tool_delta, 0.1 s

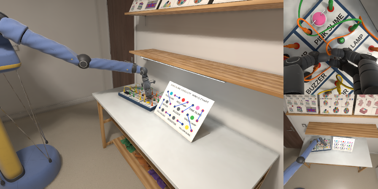R 89 638 1307, 26 96 -2, -9 0 -100, 1, tips 0 -15 159, 15 10 157, -15 6 158. Base. Camera 691, 1 42 91, 100 -1 0

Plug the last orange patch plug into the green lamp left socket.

R498500504500500500499t500499500i500499500m500500500 B500500500
